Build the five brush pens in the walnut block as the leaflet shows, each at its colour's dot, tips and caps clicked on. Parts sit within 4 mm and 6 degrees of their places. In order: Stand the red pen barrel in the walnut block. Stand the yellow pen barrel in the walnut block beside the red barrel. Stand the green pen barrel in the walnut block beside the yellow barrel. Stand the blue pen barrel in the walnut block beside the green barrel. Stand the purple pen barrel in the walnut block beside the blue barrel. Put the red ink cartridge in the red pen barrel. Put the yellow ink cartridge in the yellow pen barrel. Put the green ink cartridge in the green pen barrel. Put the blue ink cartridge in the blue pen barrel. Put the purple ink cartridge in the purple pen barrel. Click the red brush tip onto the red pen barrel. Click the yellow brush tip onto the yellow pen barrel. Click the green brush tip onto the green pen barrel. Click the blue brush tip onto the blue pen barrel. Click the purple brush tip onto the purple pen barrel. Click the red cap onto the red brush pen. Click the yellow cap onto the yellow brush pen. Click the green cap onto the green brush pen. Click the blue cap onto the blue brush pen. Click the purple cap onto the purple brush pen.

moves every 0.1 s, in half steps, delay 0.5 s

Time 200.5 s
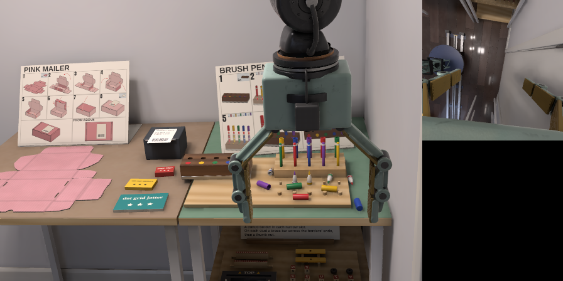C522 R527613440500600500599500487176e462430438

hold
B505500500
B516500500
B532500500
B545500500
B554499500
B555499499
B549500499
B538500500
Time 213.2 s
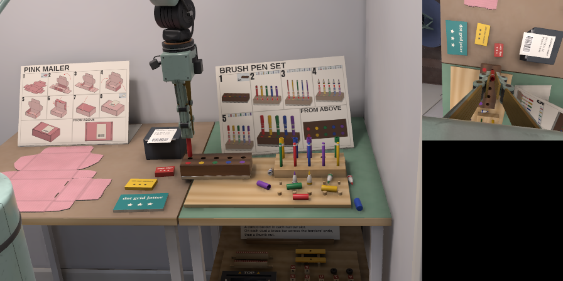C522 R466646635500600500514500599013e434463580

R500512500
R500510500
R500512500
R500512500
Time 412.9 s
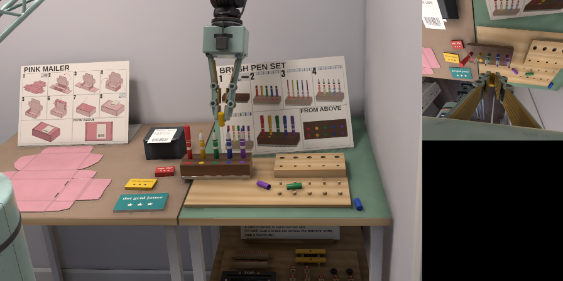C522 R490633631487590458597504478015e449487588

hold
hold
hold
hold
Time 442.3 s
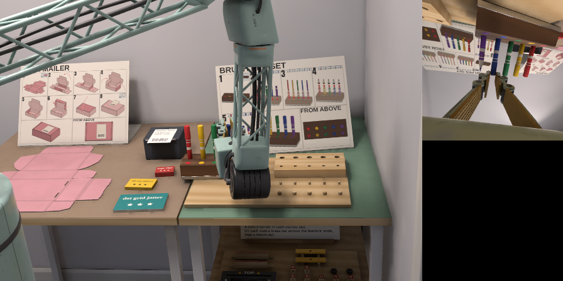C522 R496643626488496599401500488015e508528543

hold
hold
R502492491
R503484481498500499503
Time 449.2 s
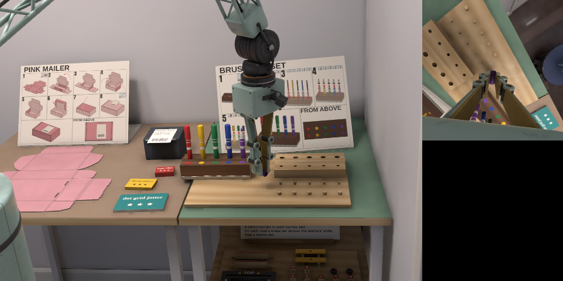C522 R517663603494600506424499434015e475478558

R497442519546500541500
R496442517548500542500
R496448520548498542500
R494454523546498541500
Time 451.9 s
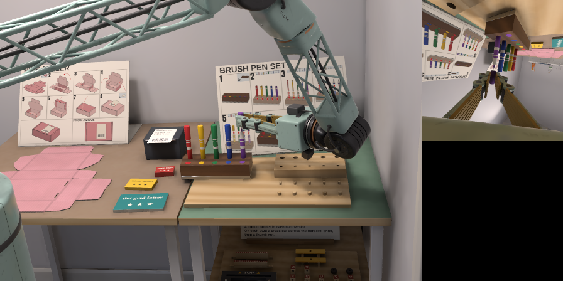C522 R509640626430509571429500430015e512532538

R500512500
R500512500
R500512500
R500512500
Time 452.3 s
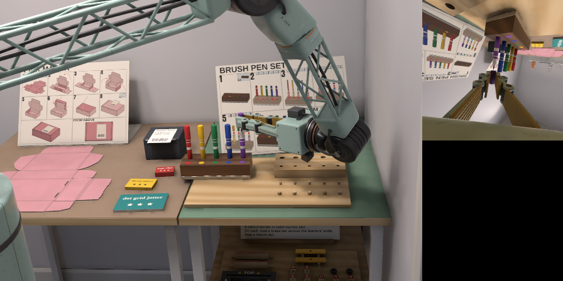C522 R509641626430506571429500430015e512536538

R500512500
R500512500
R500512500
R502512501
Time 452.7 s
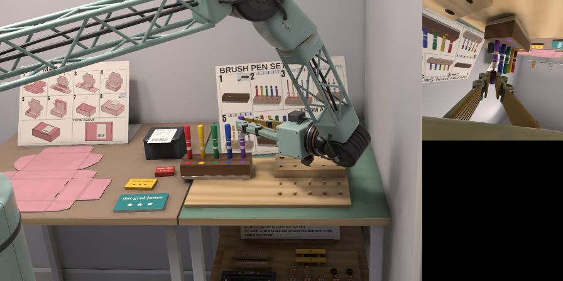C522 R509643626430506571429500430015e513538538

R500512500
R500512500
R500512500
R500512500
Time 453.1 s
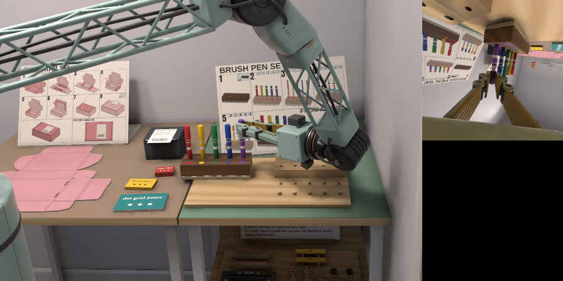C522 R509646626430506571429500430015e513540539

R499512502
R499514502
hold
hold
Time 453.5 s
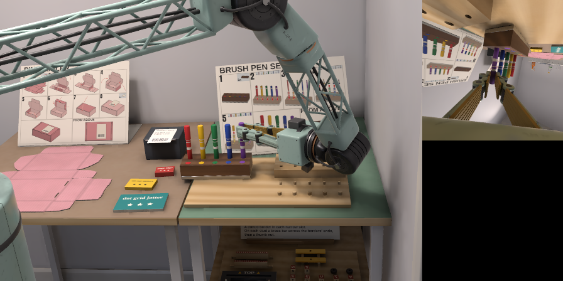C522 R509648626430506571429500430015e513543539

R498506499
R498502499498500499510
R499500502498500499507
hold
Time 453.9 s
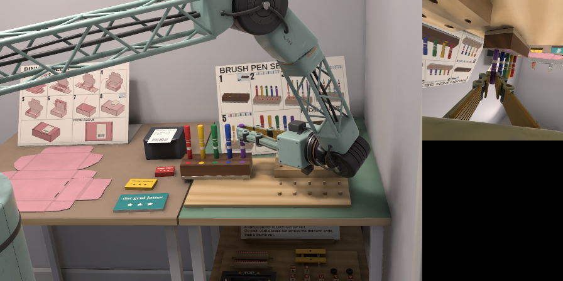C522 R509649626430505571429501430015e513544539

hold
hold
hold
hold
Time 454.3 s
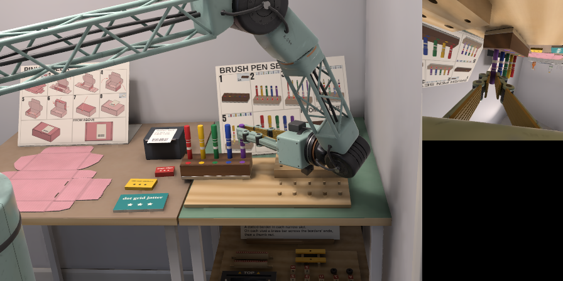C522 R509649626430505571429500430019e513544539

R505494494
R510484488500500500540
R517462480500500500540
R516442474500500500540
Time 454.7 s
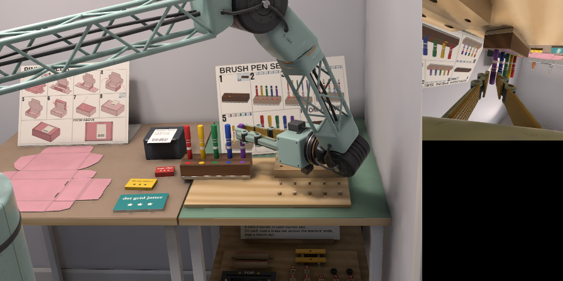C522 R509649626430506571429500430022e513543539

R506420471500500500540
R491412470498498499540
R472424464500496500540
R460444457500496500540
R462470458502496501534
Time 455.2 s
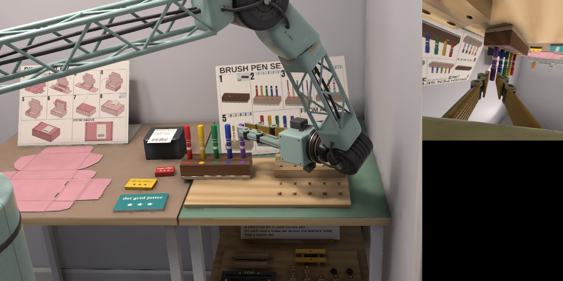C522 R511644623430505571428500430027e514537535

R471484469
R486500483
R495504493
hold
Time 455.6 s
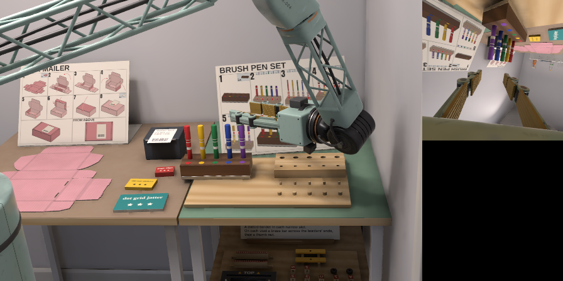C522 R509629618431506572428500431076e513523532

R499504502
hold
hold
hold
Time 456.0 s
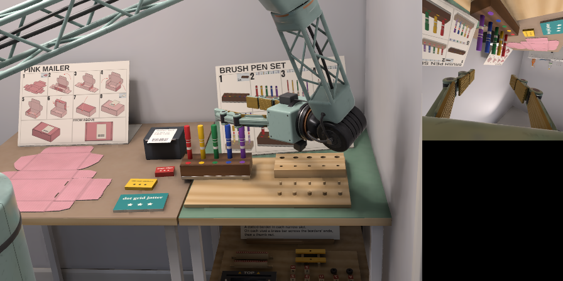C522 R503625611431506572428501431110e512516529

hold
hold
hold
hold
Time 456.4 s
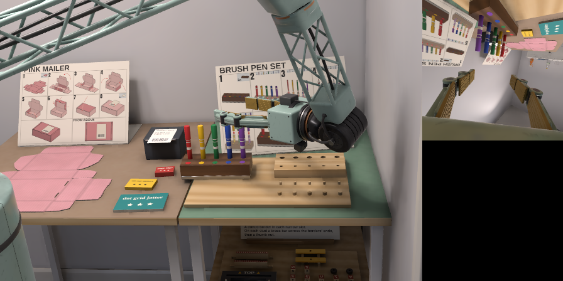C522 R503626611430506571429501430110e512516529

hold
hold
hold
hold
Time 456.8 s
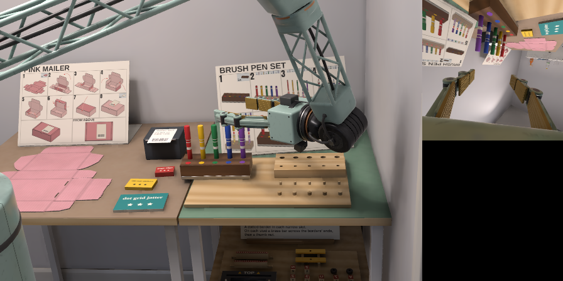C522 R503626611430506571429501430110e512517529

hold
hold
hold
hold
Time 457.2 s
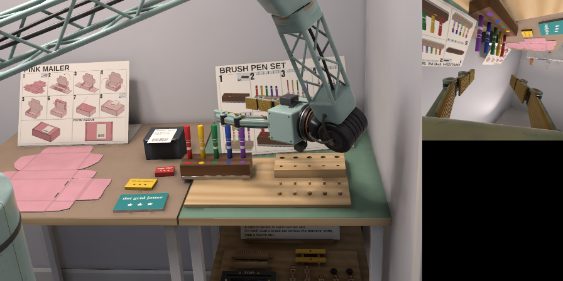C522 R503626611430506571429501430110e512517529

done
